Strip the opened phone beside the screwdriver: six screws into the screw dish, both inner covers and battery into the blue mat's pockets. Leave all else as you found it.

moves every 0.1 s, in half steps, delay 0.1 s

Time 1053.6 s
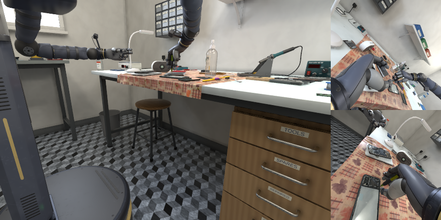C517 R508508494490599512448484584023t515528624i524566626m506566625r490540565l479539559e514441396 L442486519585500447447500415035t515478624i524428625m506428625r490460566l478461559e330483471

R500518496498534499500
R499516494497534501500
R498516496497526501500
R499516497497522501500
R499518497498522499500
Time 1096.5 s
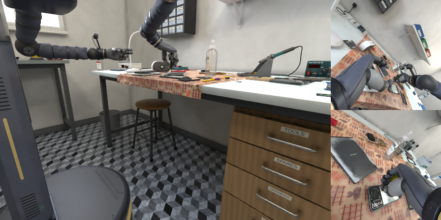C517 R506508495513599504597486521003t517538624i524557626m506554625r490542559l479541554e504439415 L442486520585500447447500415035t515478624i524428625m506428625r490460566l478461559e330483471

Rt500508497l500501498
Ri498494498r500501498
Rt500507498m500497499
hold
Rt500508497i498493497m500497498
Rm500497498
Rt500507498i498494498
Rt501509497i498493498m500496498
Rt501514495i498490497m500494497
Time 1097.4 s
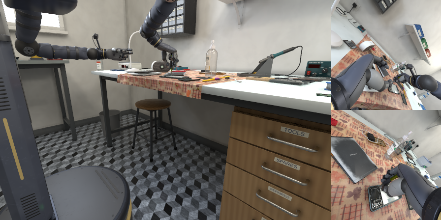C517 R506508495513599504597486521003t517538624i524557626m506554624r490543556l478542551e504439415 L442486520585500447447500415035t515478624i524428625m506428625r490460566l478461559e330483471

hold
R500500500t501513496
R500496500t501511496i497491497m499495498
R502496501t500510497i497492497m499496498
Rt500508497i497493497l500500499
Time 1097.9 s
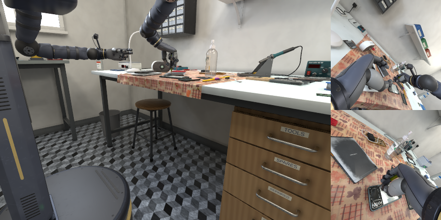C517 R506508495513599504597486521002t518538624i525556626m506554624r490543556l478542551e504439415 L442486520585500447447500415035t515478624i524428625m506428625r490460566l478461559e330483471

Rt500504499i498495498m501499499
Rt500504499r500499501l501499501
R501502498t500505498r500499502l501499502
R501506498t500506498
R500506500i499494498
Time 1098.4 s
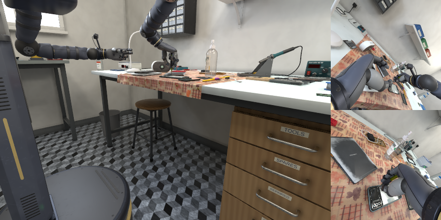C517 R507508495513599504597486521003t518537624i524557626m506554624r490542558l479541552e504439415 L442486520585500447447500415035t515478624i524428625m506428625r490460566l478461559e330483471

Rt500509498i499493498m500497499
Rt500512496i498492497m500496498r500500499l500501499
Rt501513496i498491497m499495498r500501498
Rt500511496i498492497m499496498
Rt500509497i498493498m500497499l500500499
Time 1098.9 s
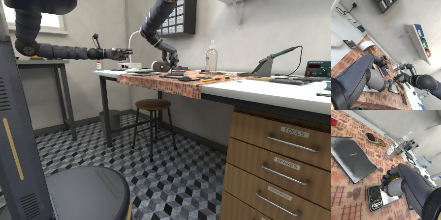C517 R507508495513599504597486521002t518538624i524557626m506554624r490543557l478542552e504439415 L442486520585500447447500415035t515478624i524428625m506428625r490460566l478461559e330483471

Rt500508498
Rt500507498i498494498m500498499
Rt500506498
Rt500504498i499495498m500499499r500499501l501500501
Rt499503499m501500500r500499502l501499502
Rt499504499r500499503l501499503
Rt500508497i498494498m500498499
Rt501512496i498493497m500496498r499500500l500501500
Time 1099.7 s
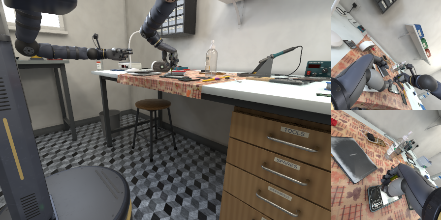C517 R507508495514599504597486521004t517537624i524557626m506554625r490542558l479541553e504439415 L442486520585500447447500415035t515478624i524428625m506428625r490460566l478461559e330483471

Rt500510497i498493498r499501498l500501498
R499510497t500512496i498492497m500496498
R499518497t501513496m500495498r500501498
R499518497t500511496m500496498l500500499
R499518497r500500499
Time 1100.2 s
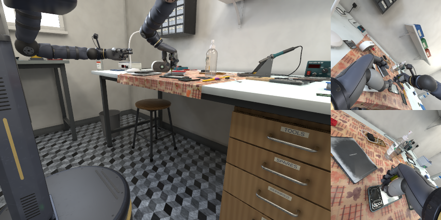C517 R507508495514599505597485521002t517538624i524556626m506554624r490543557l478542552e504439415 L442486519585500447447500415035t515478624i524428625m506428625r490460566l478461559e330483471

Rr500500499
Rt500510497
Rt500512496
Ri498491497
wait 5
Rt500511496i498492497
hold
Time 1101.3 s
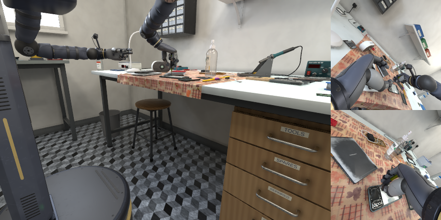C517 R506508495514599505597485521002t518538624i525556626m506554624r490543556l478541551e504440415 L441486519585500447447500415035t515478624i524428625m506428625r490460566l478461559e330483471

hold
R499518497499488502500t501513496i497491497
R500518496499476502500t501517494i497489496m499494497
R500518496499472502500t501517493m499493497
R500518496497472501500
R500518496497474501500
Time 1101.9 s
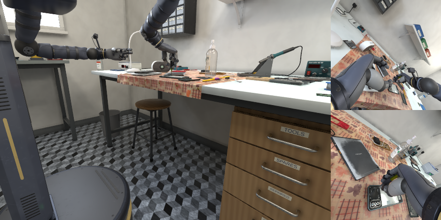C517 R506508494513599508592485536001t518539624i524557626m506553624r490543556l478541551e506439412 L442486519585500447447500415035t515478624i524428625m506428625r490460566l478461559e330483471

R500518496499474502500i497488495
R500518496498472503500e517490478
R500518496498472503500
R500518496499472502500
R500518496497474501500
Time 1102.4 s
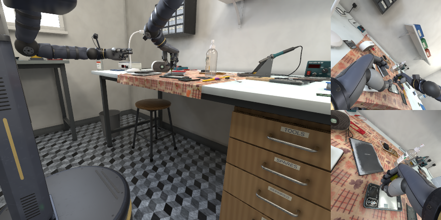C517 R506508494511599510580485558001t518539623i524557626m505553624r490543556l478541551e511435406 L442486519585500447447500415035t515478624i524428625m506428625r490460566l478461559e330483471

R500518496497484501500
hold
R500518496499498502500
hold
hold
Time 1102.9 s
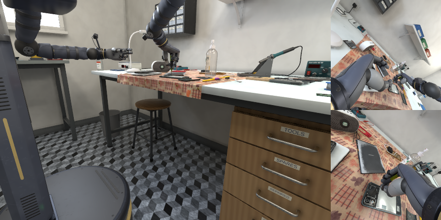C517 R507508494510599512573484566001t518539623i524557626m505553624r490543556l478541551e513434403 L441486520585500447447500415035t515478624i524428625m506428625r490460566l478461559e330483471

R499518497
Rt499516494
hold
hold
R500518496496490502500
R500518496496478502500
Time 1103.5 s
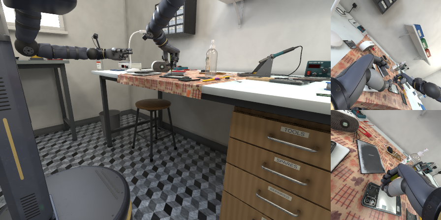C517 R506508494510599512573485567001t518539624i524556626m505553624r490543556l478541551e513434403 L442486519585500447447500415035t515478624i524428625m506428625r490460566l478461559e330483471

R500518496499474502500
R500518493499474502500e510492485
R500518493497474501500
R500518496497476501500
R500518496496476502500
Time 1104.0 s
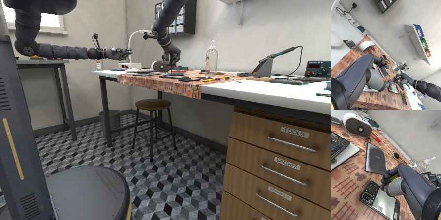C517 R507508494508599514555484582001t518539624i524557626m505553624r490543556l478541551e516431398 L442486520585500447447500415035t515478624i524428625m506428625r490460566l478461559e330483471

R502518494496476502500
R502518494499484502500
R499518494
hold
hold
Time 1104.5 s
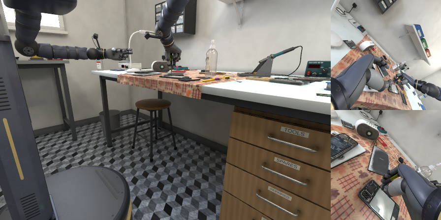C517 R507508494506599515543484589001t518539623i524557626m505553624r490543556l478541551e517429396 L442486520585500447447500415035t515478624i524428625m506428625r490460566l478461559e330483471

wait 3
R500518496496486502500
R500518496496472502500
R502518494497468501500e503478502
R502518494497466501500
R500518496496466502500
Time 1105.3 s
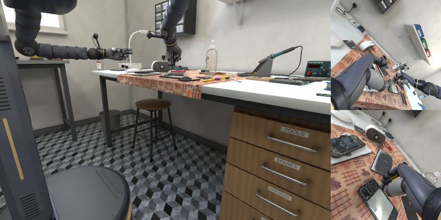C517 R507508494503599515525485596001t518539623i524557626m505553624r490543556l478541551e518426395 L442486519585500447447500415035t515478624i524428625m506428625r490460566l478461559e330483471

R500518496496466502500
R500518496497466501500
R500518496497466501500
R502518497497466501500
R502518497497466501500
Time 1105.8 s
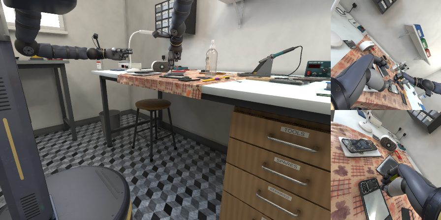C517 R507508494498599515493485599001t518539624i524557626m505553624r490543556l478541551e517414402 L442486519585500447447500415035t515478624i524428625m506428625r490460566l478461559e330483471

R502518497497466501500t498516493i497487495e475484546
R504516498497466501500e485506526
R502518497497466501500e491520518
R502518497497466501500e491524518
R502518497497466501500e491526518
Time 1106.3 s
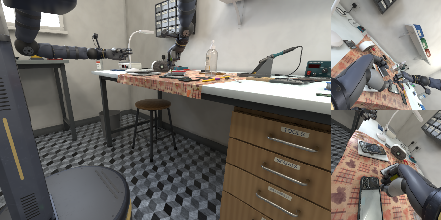C517 R508508494494599514463485591001t518538623i524556626m505552624r490543556l478541551e512409411 L442486519585500447447500415035t515478624i524428625m506428625r490460566l478461559e330483471

R502518497497470501500e491530513 Le498502503
R500518496497480501500e494524510
Re497516505
R500518496
hold
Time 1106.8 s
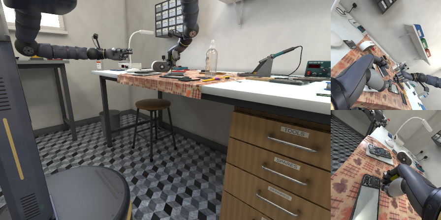C517 R508508494491599512447485583001t517538623i524556626m505552624r490543556l478541551e511412414 L442486519585500447447500415035t515478624i524428625m506428625r490460566l478461559e330483471

hold
hold
hold
hold
hold
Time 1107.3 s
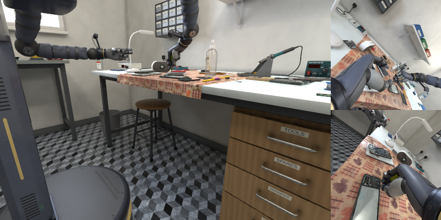C517 R508508494491599512447485583001t517538623i524556626m505553624r490543556l478541551e511413414 L442486519585500447447500415035t515478624i524428625m506428625r490460566l478461559e329483471

hold
hold
hold
hold
hold
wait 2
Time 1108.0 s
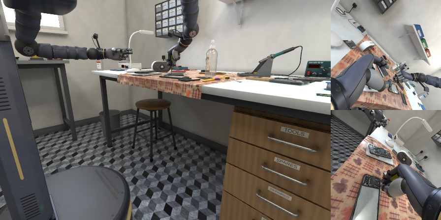C517 R508508494491599512447485583001t517538623i524556626m505553624r490543556l478541551e511413414 L442486519585500447447500415035t515478624i524428625m506428625r490460566l478461559e329483471

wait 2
Rt499514495i497489496m500495497
Rt499506498i499496498m500498499
Rt500499500i500501500m500501500
Rt500498500i500502500m500502500
Rt500497500i500503500m500503500
Rt500496500i500503500m500504500
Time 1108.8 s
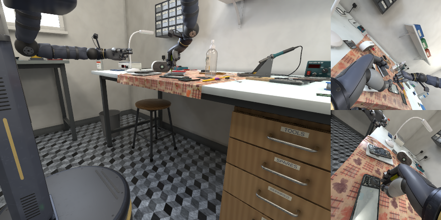C517 R508508494491599512447485583004t517537624i525558626m505554624r490543556l478541551e511413414 L442486519585500447447500415035t515478624i524428625m506428625r490460566l478461559e329483471

Rt499492501i500508500m500511501r500499502l500499501
Rt499494501i499507500m501512501r500498506l501498505
Rm501508501r500499505l500499504
Rt499498500i499501499m501502500
Rm500499500r500498503l500500502
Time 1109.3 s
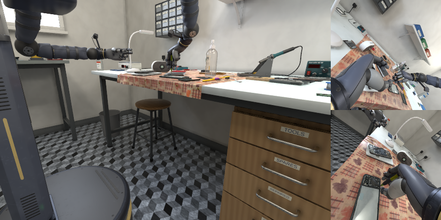C517 R508508494491599512447485583022t516529624i524566626m506567625r490541561l478540555e511413414 L442486519585500447447500415035t515478624i524428625m506428625r490460566l478461559e329483471

R500518496497516501500r500498504
R499518497497536501500
R498518496499556502500r500500502l501500502
R496520495500572500500r500501501
R496520495498580499500r500501501
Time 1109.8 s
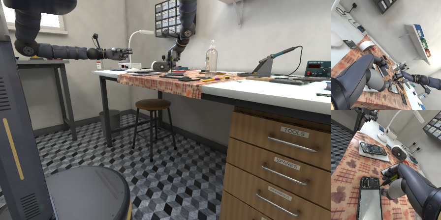C517 R507508494493599514470484594023t515528624i523566625m506566625r490539565l478540557e513410409 L441486520585500447447500415035t515478624i524428625m506428625r490460566l478461559e329483471

R495520492497582501500l500500501e519556455
R497520493497584501500e506560475
R497520498497584501500e493564500
R498518499497584501500e480554528
R496518500497584501500l501499501e469544549
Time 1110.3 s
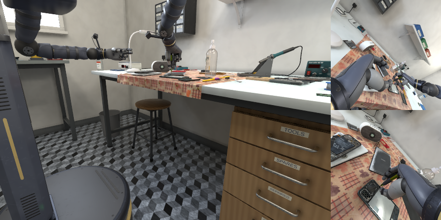C517 R507508494505599515544485589023t515528624i523566625m506566625r490540566l478540559e517422401 L442486519585500447447500415035t515478624i524428625m506428625r490460566l478461559e330483471

R494520501497584501500e459544559
R497518501497584501500e452544564
R497518501497582501500e444542564
R497518501497582501500e437542564
R497518501497572501500e440536556
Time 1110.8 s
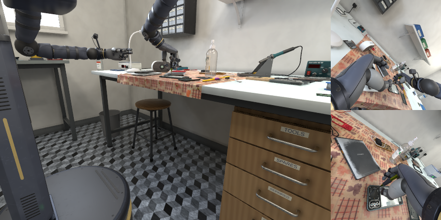C517 R507508495513599508594485531023t515528624i523566625m506566625r490540566l479539560e506431415 L442486519585500447447500415035t515478624i524428625m506428625r490460566l478461559e330483471

R498518499497554501500e450532541
R499518497497532501500e468520524
hold
hold
hold
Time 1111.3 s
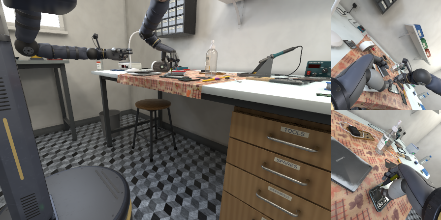C517 R506508495515599501598485491023t515528624i523566625m506566625r490540566l479539560e497436425 L441486520585500447447500415035t515478624i524428625m506428625r490460566l478461559e330483471

hold
hold
R499518497
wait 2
Rt500504500i500498500m500497500
Ri500497500m500496500
Rt500504500m500496500
Rt500504500i500497500m500496500
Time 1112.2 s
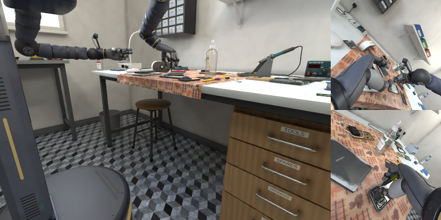C517 R506508495516599501598485491018t515531624i523564625m506564625r490540566l479539560e496436425 L441486519585500447447500415035t515478624i524428625m506428625r490460566l478461559e330483471

Rt500504500i500497500m500496500
Rt500504500i500497500m500496500
Rt500504500i500497500m500496500
Ri500497500
Rt500499500i500497500
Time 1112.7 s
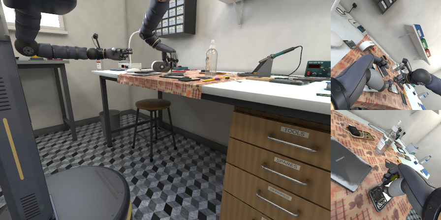C517 R506508495516599501598485491007t515536625i523559625m506557625r490540566l479539560e496436425 L441486519585500447447500415035t515478624i524428625m506428625r490460566l478461559e330483471

Rt500501500m501500500
Rt500507498m500497499r500500499l500500499
Rt501514495i499496498m500494497r500500497l500500497
Rt502518493i499494497m499492496
R499510497r500500497l501500497
R500500500i499493498r500500497l501501497
R502498501
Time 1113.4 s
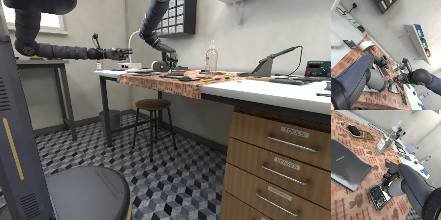C517 R506508495515599501598485491003t516539624i524559625m506555624r490540563l479539556e496436425 L442486520585500447447500415035t515478624i524428625m506428625r490460566l478461559e330483471

R501496498t501515495r500500497l500500498
R499496497i498491497m500495498r500500497l500500498
R498498496
Rt501508497i498492497m501500500r500501497l500501498
hold
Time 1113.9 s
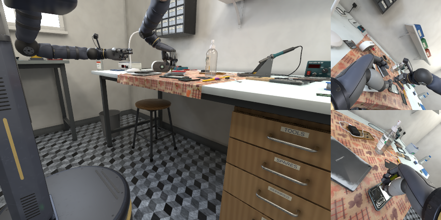C517 R506507494515599501598485491001t515540624i524560625m506553624r490540559l479540553e497435425 L442486520585500447447500415035t515478624i524428625m506428625r490460566l478461559e329483471

hold
Rr500501499l500501499
hold
Rt501510497i498491497m500499500r499501499l500501499
hold
Rt501511496r499502499
hold
Rt501510496
hold
R500498500500492500500
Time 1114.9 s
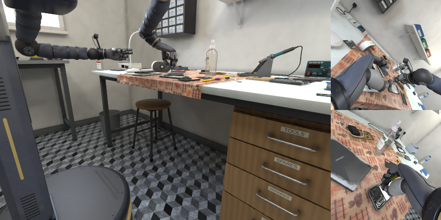C517 R506508494515599500598485491002t516540624i525560625m506553624r489543556l478542551e497436425 L442486520585500447447500415035t515478624i524428625m506428625r490460566l478461559e330483471

R501498498500478500500t501511496i497490496
R502500497499468502500t501512496i497489496
R502500497499464502500t502513496i497488496m500498500
R501498498499464502500t502514495e528480475
R501498498499466502500
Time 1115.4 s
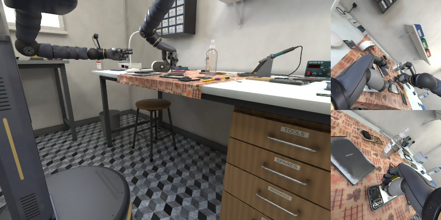C517 R506507494514599503598486516001t516540624i524560626m506553624r489543556l478542551e502434420 L442486520585500447447500415035t515478624i524428625m506428625r490460566l478461559e330483471

R501500498499466502500t501512496i498490497m500499500
R501500498500464500500t501509497i498492497m500501500
R501500498500468500500t501507497i498493497
R501500498499474502500t501504499i499494498m500502501
R501502498499484502500i499495498r500500501l500500501e510490488
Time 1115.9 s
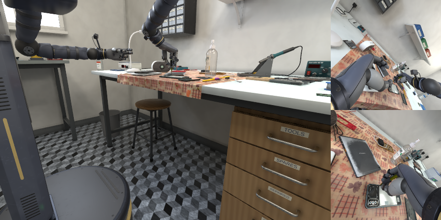C517 R506507494511599506588487546002t516540624i524560626m506553624r489543556l478542551e509430413 L442486520585500447447500415035t515478624i524428625m506428625r490460566l478461559e330483471

R500500500500492500500t501508498i498491497m500501501
Rt501509497i498490497m500499500
R500500500t501508497i498492497m501500500
Rt501506498i498493498r500500499
Rt501502499i499496499m501502501r500499500l501500500
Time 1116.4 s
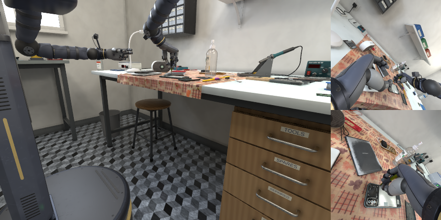C517 R506508494511599507585487551002t515540624i524560626m506553625r490543557l478542552e510428411 L442486520585500447447500415035t515478624i524428625m506428625r490460566l478461559e330483471

Rr500499501l501499501
Rr500499503l501499502
hold
Rt500504499i498494498
Ri498493497m500501500
Rt500505499r500500499
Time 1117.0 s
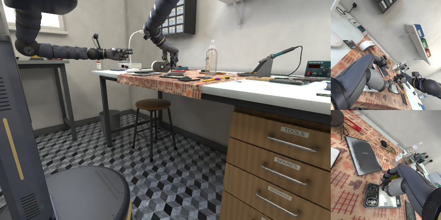C517 R506508494511599507585487551003t516539624i524560626m506554625r490542559l478541553e510428411 L442486520585500447447500415035t515478624i524428625m506428625r490460566l478461559e330483471

Rl500500499
Rt501508497i498492497r500501498
R501500498i498491497m500499500r500501498l500501498
Rr500501498
Rt501509497i498490497
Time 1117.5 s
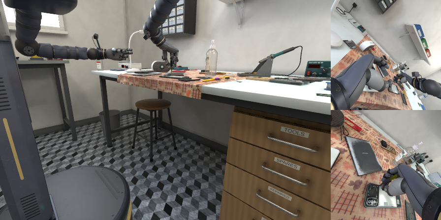C517 R506508494511599507585487551002t516539624i524560625m506554625r490543558l478541552e510428411 L442486520585500447447500415035t515478624i524428625m506428625r490460566l478461559e330483471

Rt502511496
R500502500
R500504500t502510497
Rt501507498i498492497m500501500r500500499
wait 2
Rt502510497i498490496m500499500
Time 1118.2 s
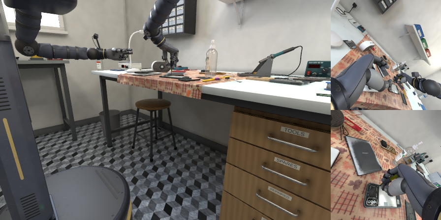C517 R506508494511599507585487551002t515539624i524560625m506553624r490543556l478542551e510429411 L442486520585500447447500415035t515478624i524428625m506428625r490460566l478461559e330483471

Rt502511496i498489496
Rt502512496
Rt502511496
Ri498490497
hold
Rt501509497m501500500
R501500498i498491497
R502496501t501508498m500501501
Rt501507498i499492497
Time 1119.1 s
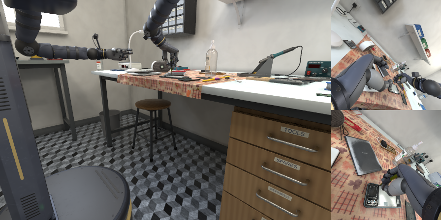C517 R506508494511599507585487551002t516539624i524560626m506553625r490543556l478542551e510429411 L442486520585500447447500415035t515478624i524428625m506428625r490460566l478461559e330483471

Rt501507498i499493497m500501500
Rt501505498i499494498m500502500
Rt501502499i499496499r500500501
R500502500r500499502l501499502
R500506500t501505498i498492497m501500500
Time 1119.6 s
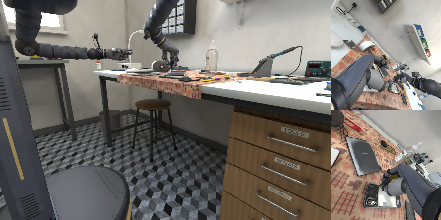C517 R506507494511599507585487551003t515539624i524560626m506554625r490543556l478542551e510428411 L442486520585500447447500415035t515478624i524428625m506428625r490460566l478461559e330483471

Rt501508498i498491497m500499500l501500500
Rt501509497i498491497r500501499l500501499
Rt502512496i498490496m500498499
Rt502512496i497489496m500497499r500501498
Rt502512496l500500499
Rm500498499
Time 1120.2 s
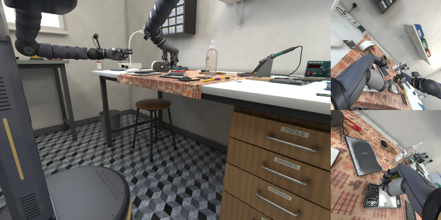C517 R506508494511599507585487551002t515540624i524559625m506553624r490543556l478542552e510429411 L442486520585500447447500415035t515478624i524428625m506428625r490460566l478461559e330483471

Rt502511496i498491497
Rt502510497m500499500
Rt502509497i499491497
hold
Rm501500500
Rt501507498i498492497
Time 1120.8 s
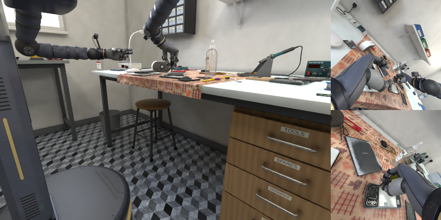C517 R506508494511599507585487551002t516540624i524560626m506553625r490543556l478542551e510429411 L442486520585500447447500415035t515478624i524428625m506428625r490460566l478461559e330483471

Rt501506498m500501500
Ri498493498
Rt501506498
Rt501507498i498491497
R500500500i498490496
R500496500
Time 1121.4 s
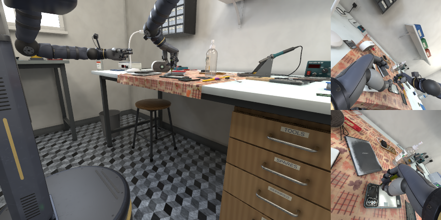C517 R506508494511599507585487551002t515539624i524560626m506554625r490543556l478542551e510429411 L442486520585500447447500415035t515478624i524428625m506428625r490460566l478461559e330483471

Rt502506498i498493497
Rt502505498i498494498
Ri498493498r500500501l501500501
Rt501506498i498491497
R500502500t501508498i498490497m500499500
